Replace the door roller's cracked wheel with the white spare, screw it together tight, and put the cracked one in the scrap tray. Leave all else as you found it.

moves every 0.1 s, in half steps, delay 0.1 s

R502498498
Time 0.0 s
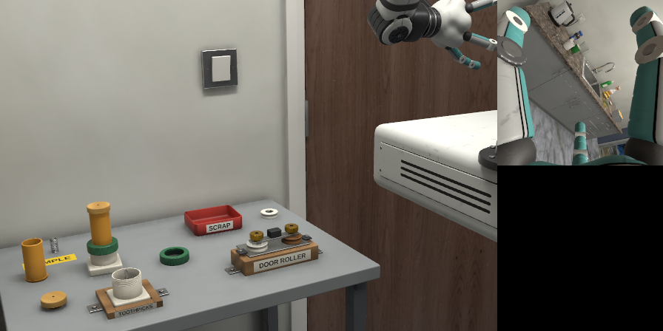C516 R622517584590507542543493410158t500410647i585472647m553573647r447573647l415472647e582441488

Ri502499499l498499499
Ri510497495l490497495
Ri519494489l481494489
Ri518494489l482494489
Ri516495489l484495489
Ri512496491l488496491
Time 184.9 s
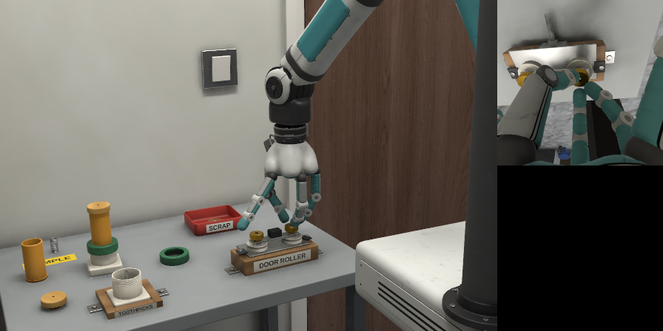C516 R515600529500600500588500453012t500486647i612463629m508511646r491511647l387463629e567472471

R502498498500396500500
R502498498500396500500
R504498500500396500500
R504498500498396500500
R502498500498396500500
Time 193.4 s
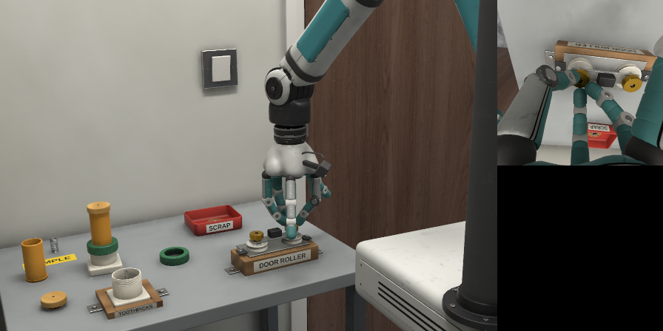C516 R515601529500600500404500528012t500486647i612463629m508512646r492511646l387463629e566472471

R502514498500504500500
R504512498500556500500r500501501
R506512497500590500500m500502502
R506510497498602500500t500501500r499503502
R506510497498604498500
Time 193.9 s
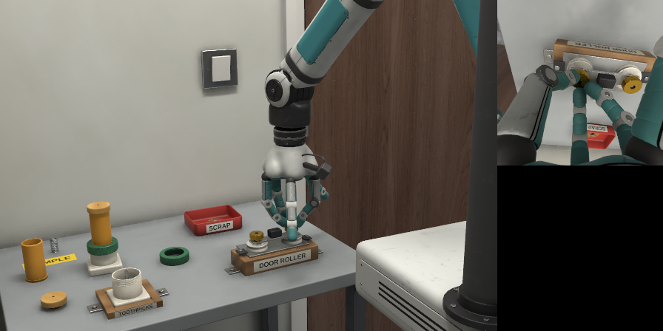C516 R514602530499600501410499544010t500486647i612463629m509510645r492509645l387463629e566472472

R506512497498604498500m500503502
R506512497498604498500r499504502
R506512497498606498500
R506512497500606500500m500504503r499504503
R504512496500604500500m500505503r499505503
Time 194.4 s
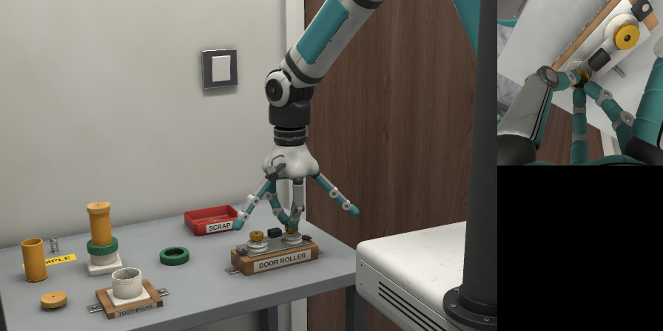C516 R514602530500600500486500599010t500486647i612463629m508509646r492510646l387463629e566473472

R504512496498604500500
R504512498498604500500m500503501
R504510498498604500500t500499500r497505504
R502510498498604500500m500499499
R502510498498604500500m499498499r495505504
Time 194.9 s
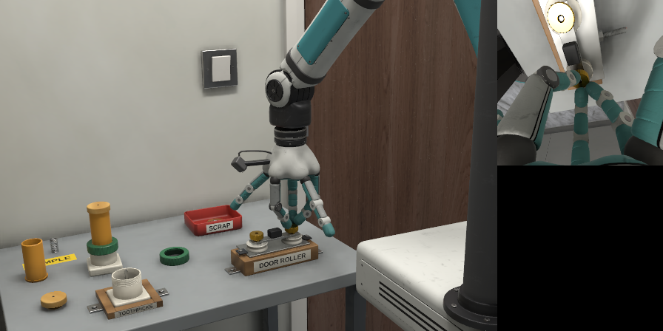C516 R515602530500600501574500567012t500487647i613463629m509514648r495511645l387463629e566473472

R502510496500604500500r493504504
R502510496500604500500r492505504
R502510496500604502500
R501510494500604502500m498498498r488503505
R501510494500586500500r487503505
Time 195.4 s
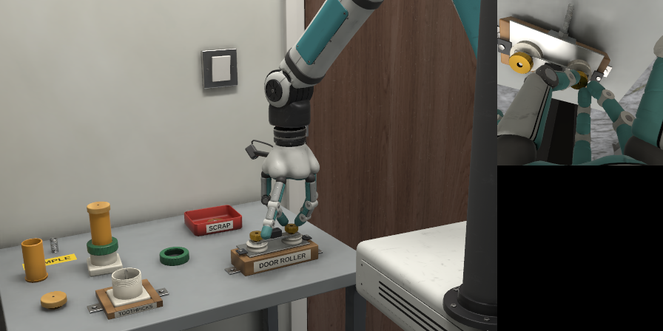C516 R515602530500600500597500477013t500486646i613463629m511513648r498513645l387463629e566473472

R502510496500546500500r486503506
Rm497499499r487505506
Rr486506506
Rr485506507
R502504496t500496501m499502499r481509507
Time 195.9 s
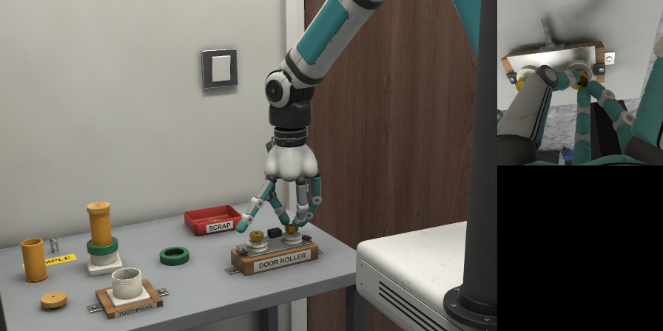C516 R515602530500600500581500442012t500486646i613463629m511512648r498512644l387463629e566473472

R502492496t500491501m501505499r478513507
R502488496498482500500t500489500m504508499r475517505
R502492498500440500500t500493499r489510500
R504496500500410502500r504500497
R504498498500400502500r510495497
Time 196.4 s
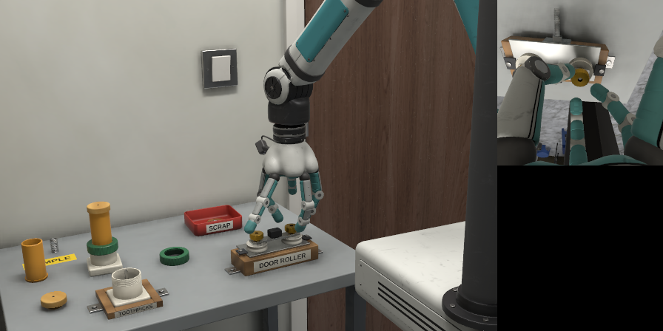C516 R514600529500600500595500469039t500476646i612463629m513519646r475525650l387463629e566472471

R502498500500398500500
R502498500500398500500r505497498
R502498500500398500500
R504498498500398500500
R502498498500398500500
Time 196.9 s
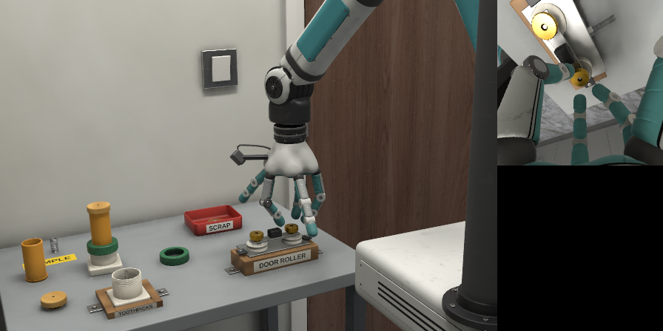C516 R515600529500600500579500561033t500475646i613463629m514520646r485520646l387463629e567472471

R502498500500398500500
R502498500500398500500
R504498500500398500500
R504498498500398500500
R502500498498398500500
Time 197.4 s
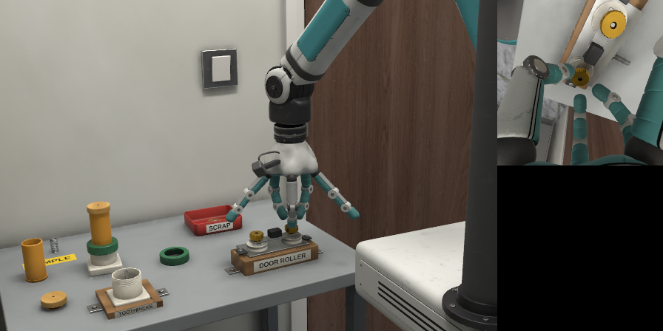C516 R515600529500600500493500600033t500475646i613463629m514520646r486520646l387463629e567472471

R502500500498398500500
R502506500500428500500
R502514498
R502518498500494500500
R502516500
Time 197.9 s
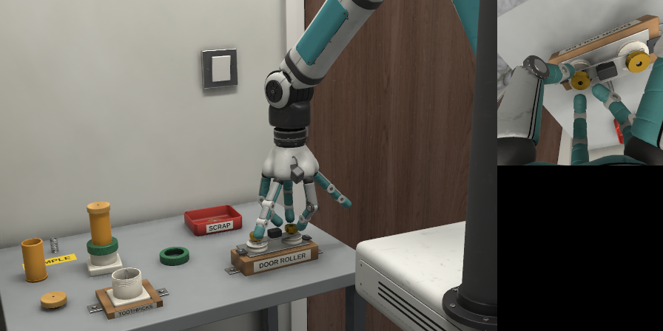C516 R515603529500600500437500578033t500475646i613463629m514520646r486520646l387463629e566473472

R504508500
R504502500
hold
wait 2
Rt500503500m498497500r502497500
Rt500507500m496494500r504494500
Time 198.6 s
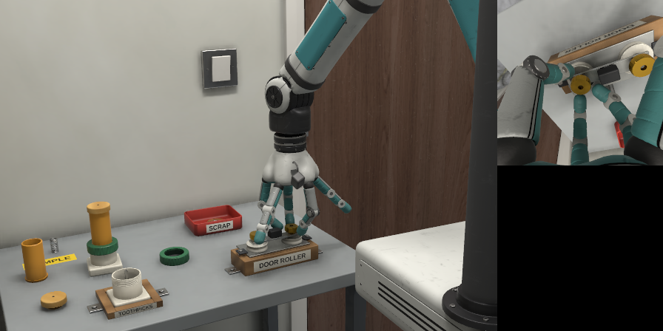C516 R515605529500600500437500577033t500475646i613463629m514520646r486520646l387463629e565473473

Rt500510500m494492500r506492500
Rt500503499i500500501m498497499r502497499
Rt500510494i496501503m494491494r506492495l503501502
Rt500518487i494502505m490485488r510487489l506502505
Rt500521486i492503507m488483487r511485488l506502505
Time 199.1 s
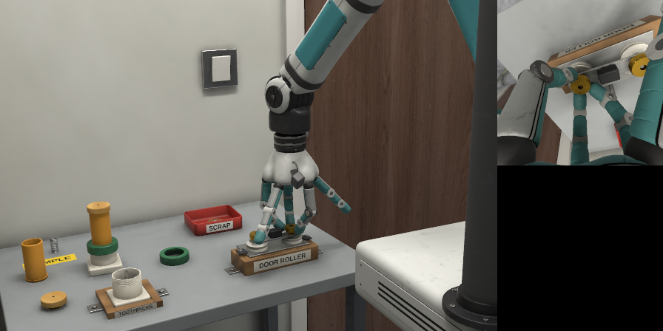C516 R515605529500600500437500577021t500482646i610464632m511515646r489515646l389464631e565473473

Rt500521487i495502504m488483488r512484489l506502505
R502496498500516500500t500523485i497501502m487481487r513483487l506502505
R502496498500536500500i498501501m487481486l506502505
R502496500500546500500m488481487l506502504
R502496498502548500500t500516490i501500499m490486490r508486491l506502504
